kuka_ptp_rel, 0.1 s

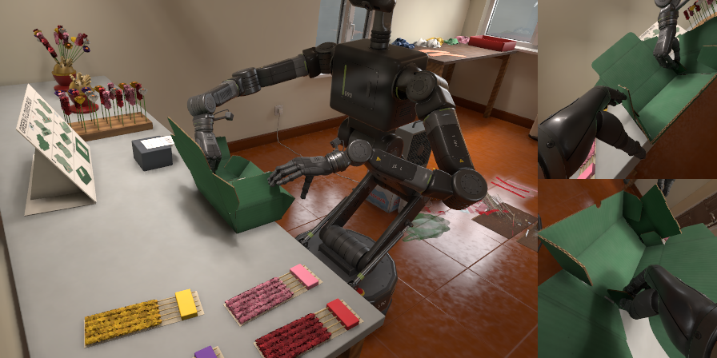R joints 75 27 -72 63 92 -65 -64, 610 -124 817, 19 -11 -97, 4 99 -11, 0, tips 16 40 123, 21 52 126, 5 50 125, -12 49 120, -28 49 109. L joints 25 49 -37 126 16 -45 40, 487 147 867, 47 -22 -86, -78 36 -52, 96, tips 15 12 123, 21 -106 124, 4 -107 125, -12 -107 122, -27 -101 104. Torso joints 246. Base. Camera 1107 874 1439, -52 -69 -50, -82 57 6

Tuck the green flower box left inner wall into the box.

R: PTP_REL {A1 -0.08, A2 0.33, A3 -0.52, A4 1.15, A5 -1.07, A6 0.55, A7 1.11}
L: PTP_REL {A1 -0.44, A2 -0.93, A3 -0.20, A4 -0.82, A5 -1.12, A6 1.07, A7 -0.12}
